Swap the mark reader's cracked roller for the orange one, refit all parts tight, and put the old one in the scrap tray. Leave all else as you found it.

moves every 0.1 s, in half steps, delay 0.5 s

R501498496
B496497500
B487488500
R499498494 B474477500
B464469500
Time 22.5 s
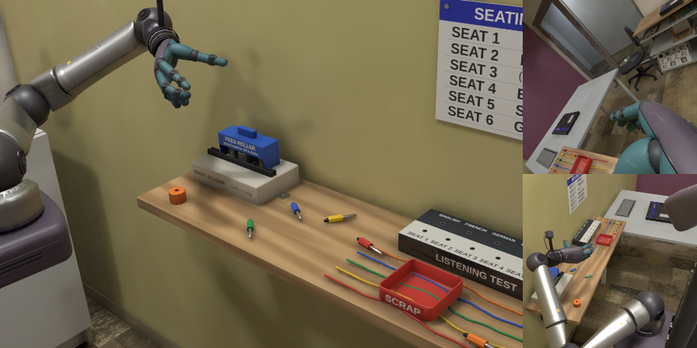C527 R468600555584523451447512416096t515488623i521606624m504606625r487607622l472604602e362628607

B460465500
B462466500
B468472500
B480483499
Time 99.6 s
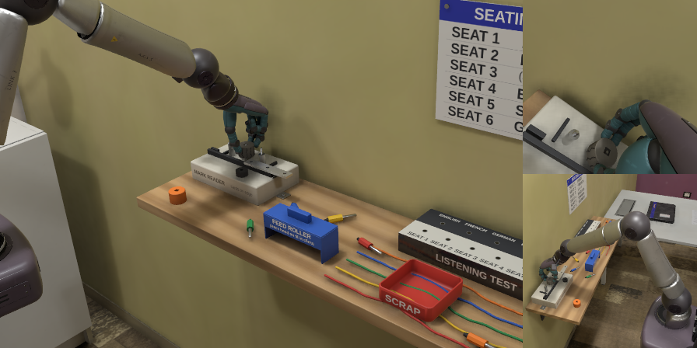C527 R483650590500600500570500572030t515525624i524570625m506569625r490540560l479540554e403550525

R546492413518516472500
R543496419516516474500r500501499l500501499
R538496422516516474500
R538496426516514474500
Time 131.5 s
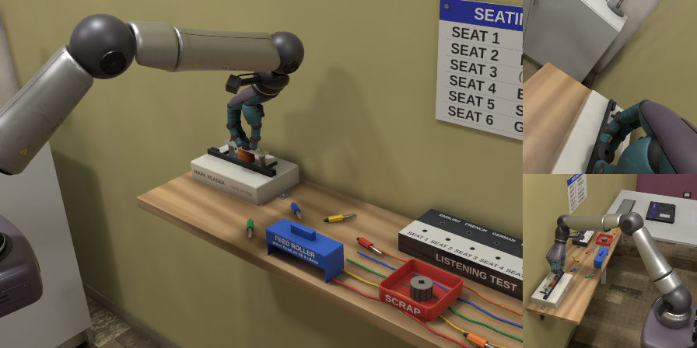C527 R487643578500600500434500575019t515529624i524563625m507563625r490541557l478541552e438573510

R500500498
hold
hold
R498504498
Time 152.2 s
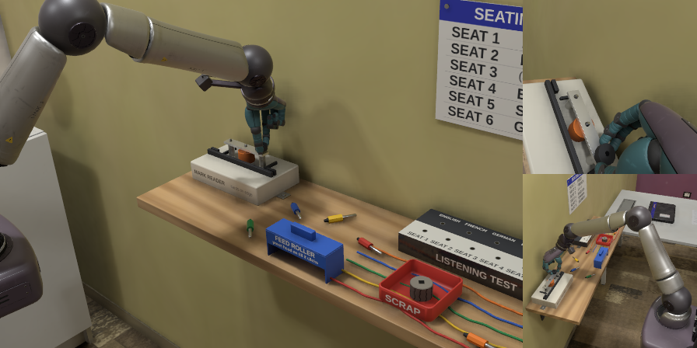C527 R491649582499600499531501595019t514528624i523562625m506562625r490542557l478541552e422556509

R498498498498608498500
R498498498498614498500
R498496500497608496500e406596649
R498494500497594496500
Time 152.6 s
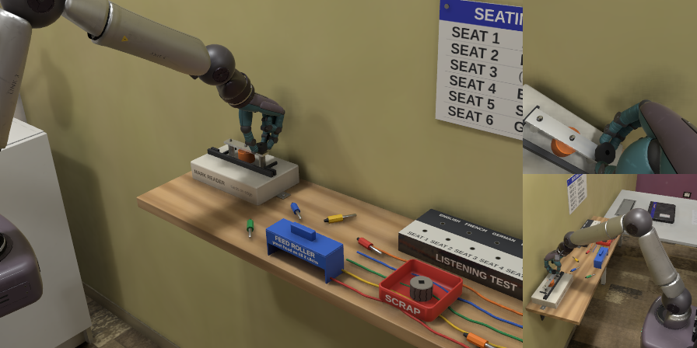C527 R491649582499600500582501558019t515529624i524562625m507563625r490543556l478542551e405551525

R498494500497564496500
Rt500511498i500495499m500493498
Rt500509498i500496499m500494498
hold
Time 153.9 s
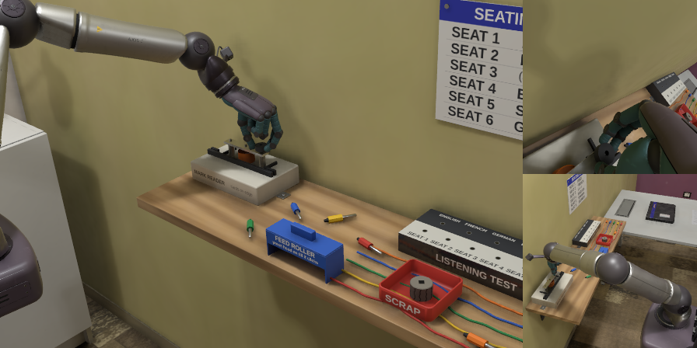C527 R491648582501600500597499475020t515527624i524563626m506563626r490543556l478542551e384568558

R500494498502396498500t500501500r500499503l500499503
R500490500502398498500m500501499r500498507l501497504
R500490500502396498500l501499505
R500490500502390498500r500499503e614512370
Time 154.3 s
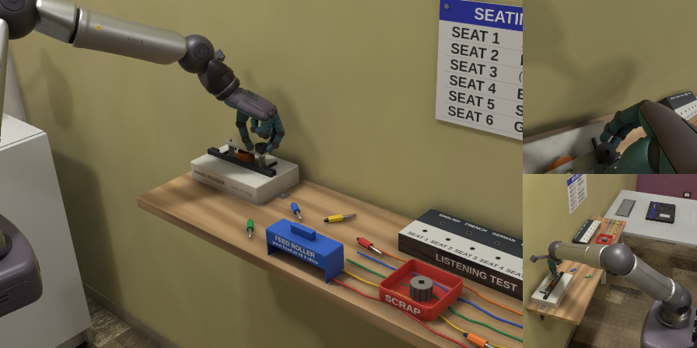C527 R491649582499600499600501506029t515523624i524567626m506567626r490543556l478542551e390558546

R500492498504382501500r500500502l500500503e614534386
R500492498504370501500r500500502
R502494498506362501500l500500502
R502494498506354503500t500501500r500500502
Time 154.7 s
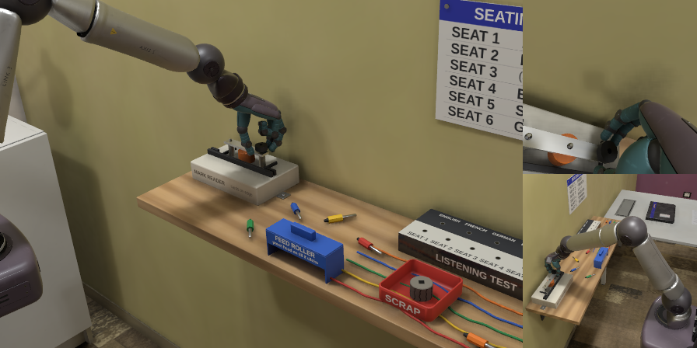C527 R491650582499600498581502559031t515523624i524569626m506569625r490541561l478539555e407551523

R501496496504354503500
R501498494502366502500
R499500494502388502500
R499502494499424504500
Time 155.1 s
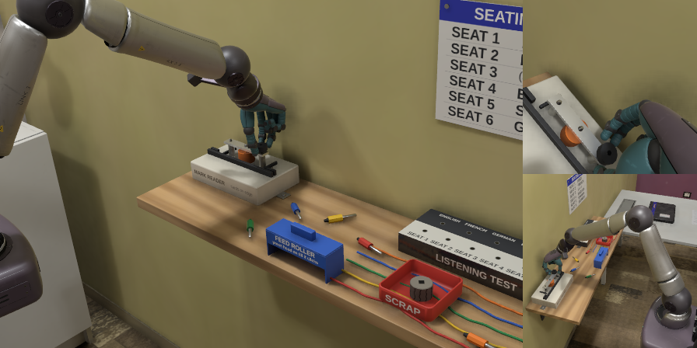C527 R491649582500600497529502596031t515524624i524569626m506570625r490540564l478539558e425558508

R497502496499458504500
hold
hold
hold
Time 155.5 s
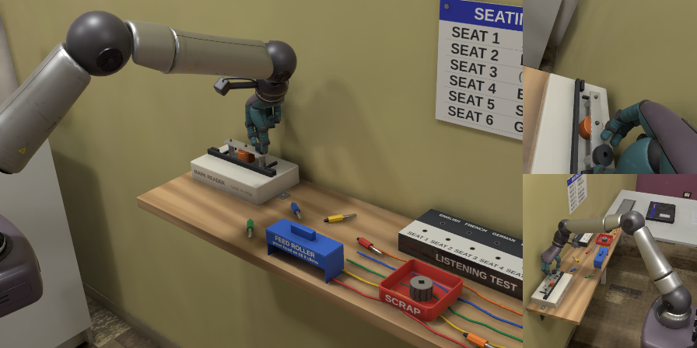C527 R491648582502600500455501589030t515524625i524569626m506570625r490540566l478539560e439575509

hold
Rt500505500i500494500m500495500
hold
Rt500505500i499493500m500495500
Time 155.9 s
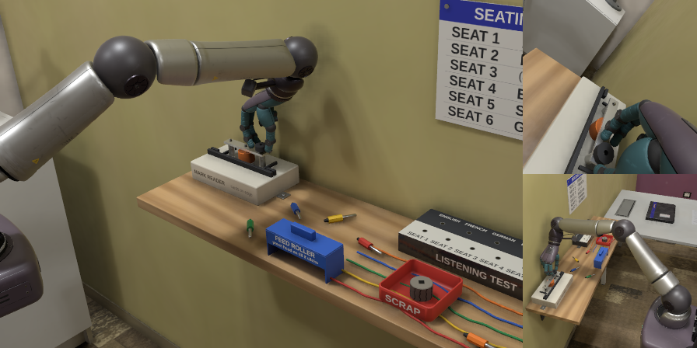C527 R491649582500600500434500575030t515524624i524569626m506570625r490540566l478539560e442580512

R498498498t500500499i499493500m500495500
Ri500498499m500495500
Ri500499499m500495500
Rt501507499i499495498m500499499
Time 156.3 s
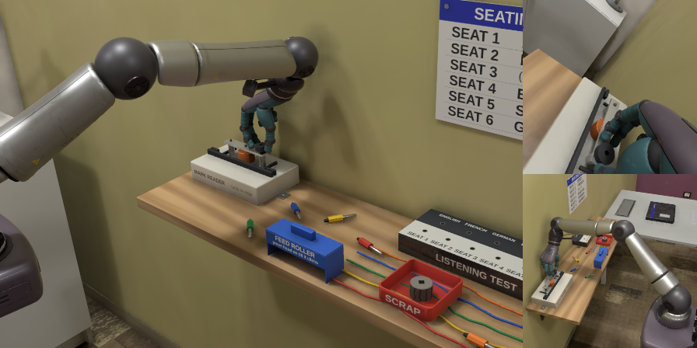C527 R491649582500600500434500575023t515527625i524565626m506566625r490540566l478539560e442581512

Rt501513498i499492498m500498498r500500498l501500498
Rr500500497
Rm500496498l501500497
R498498498500506500500r500500497
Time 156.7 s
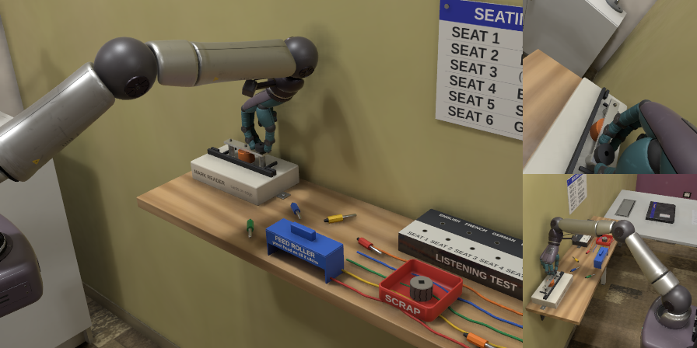C527 R491649582500600500434500575021t515526624i524563626m506562626r490540566l478539560e442581512

R498498498500522500500i498492498r500500497l500500498
R498498498500544500500l500500498
R498498498500568498500r500500497l500500498
R498498500500590498500
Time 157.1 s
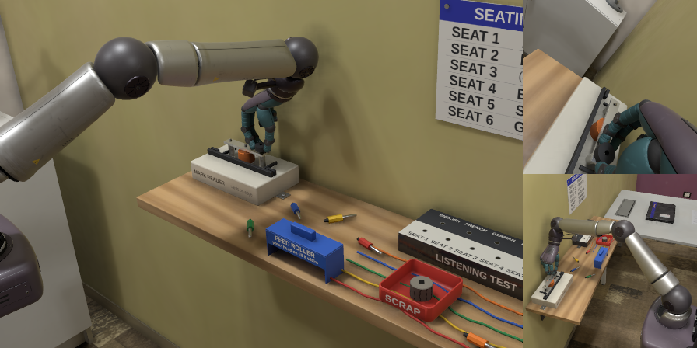C527 R491649582500600500434500575019t514528624i524562626m506562625r490540563l479539557e442581512

R498498500500612498500t503510498i499492498r499501497l500501498
R498498498500628498500e410400492
R498498498500636498500
R499500496500636498500t504513497r500501499l500501498
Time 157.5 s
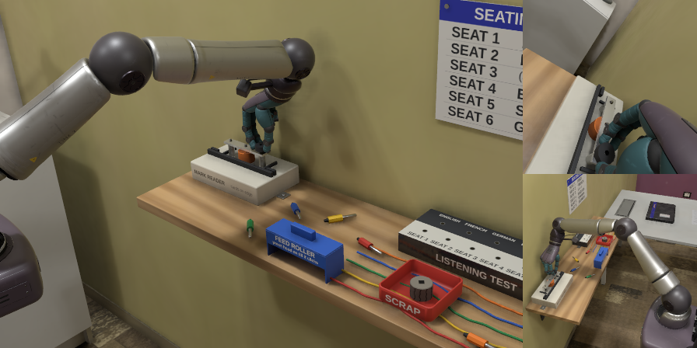C527 R491649582500600499449500586019t514528624i524562626m507562625r491540560l479539555e440575509

R499500496502628498500t504514496i498492497m499495498
R499500496502618498500t505516496i498491497m499494498r500501499
R498500498500610498500r500501499
R498500498500604498500t504514496r500502499
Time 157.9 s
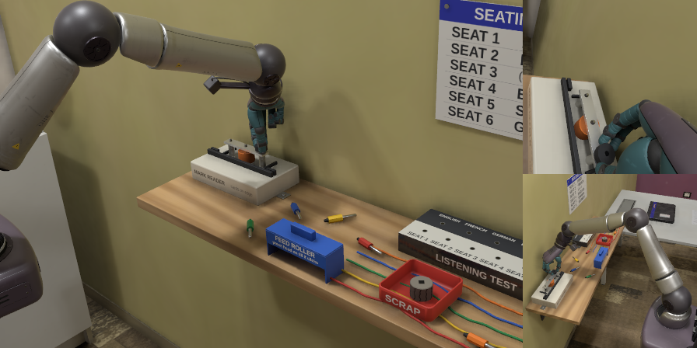C527 R491649582500600499511501599019t513528625i524561626m507562625r490541557l478541553e427560506

R498500500498604498500i498489497
R498500498498608498500e377550667
R498498500498614498500
R498496500499608496500
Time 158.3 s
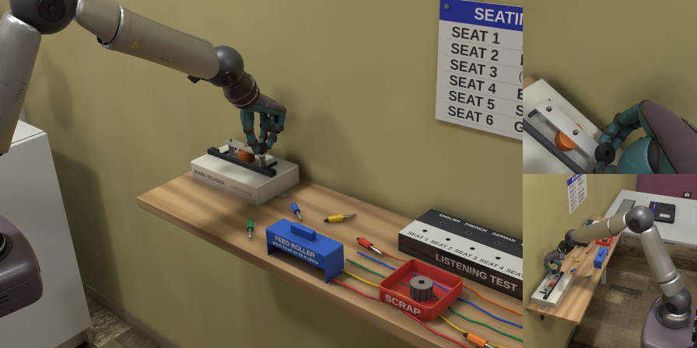C527 R491649581499600500571501571018t514529624i524562626m506562625r490542556l478541551e411551519

R498494502497598496500
R496496501497570496500
R498496502496542497500
hold
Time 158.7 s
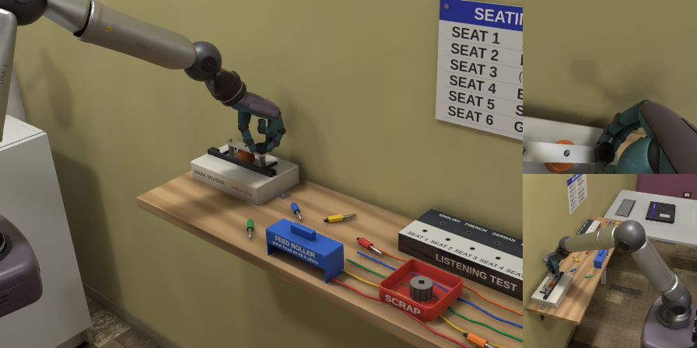C527 R491649581498600501598502520018t515529624i524562626m506561625r490543556l478541551e393556542

R498496500t503514496i498490497m500496498
Rt503510498i499492498m500497499
hold
R498498500500498500500t502507498i499494498m500498499
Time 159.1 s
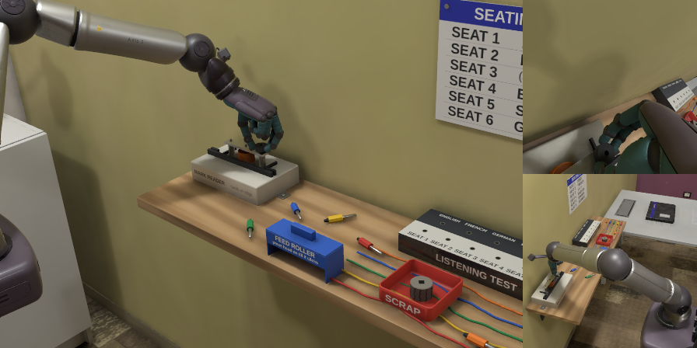C527 R491649581500600500597500476018t515528624i524562626m506561625r490543556l478541551e384568558

R498498498500494500500t500502499i499499499m500499499
R498498498500484500500t500499500i499501500m500501500
R500498498500460502500t500496500i500503500m500503500
R500500498500436502500t500494500i500507500m500506500r500499501l500500501
R501500496502414502500t501496500i500507499m500506500r500498504l500500503
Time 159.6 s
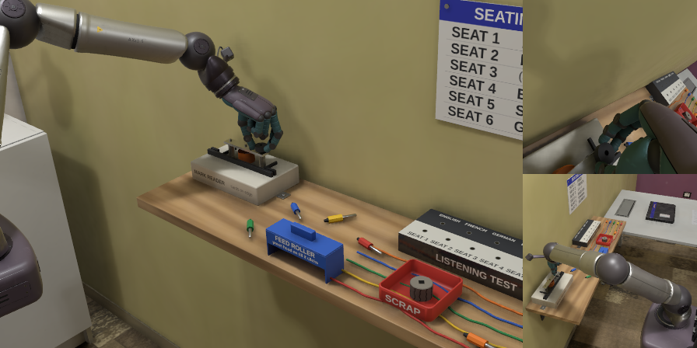C527 R491649582500600500596499474019t514528624i524562626m506562625r490543556l478541551e383569559

R499502496502400500500t501499500i500504499r500499503l500499503
R499498496502396500500t501501500i500500499m501501500r500498506l501498505
R498494498502396498500r500500504l500499503
R500492500502398498500t500501500r500500504l500500503
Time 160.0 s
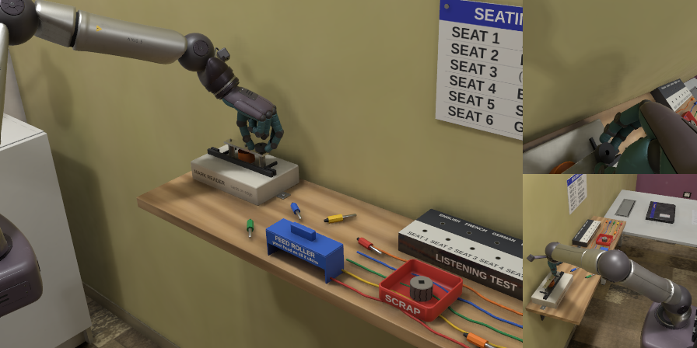C527 R491649582500600499600500490027t514525624i524567626m506566625r490543556l478541551e385564554

R500490500502394498500r500500502l500500502
R500490500502388498500r500500502
R500492498504380501500r500500502l501500501
R502492498504370501500r500500502l501500501e617562410
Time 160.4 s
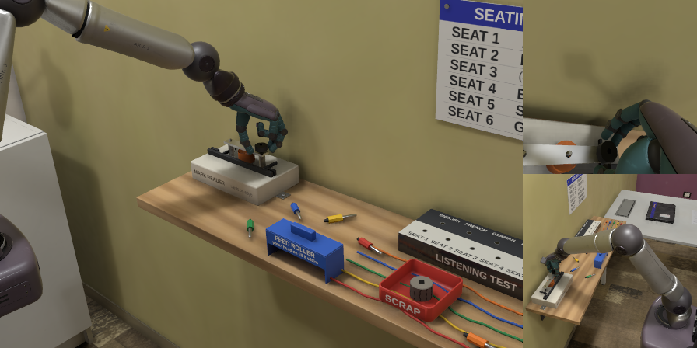C527 R491650581498600499590502543031t515524624i524570625m506570625r490541562l478540556e400553533

R503494496506360503500r500499501e616584443
R501494496504354503500
R501498496504356503500l500499501
R501500494502370502500
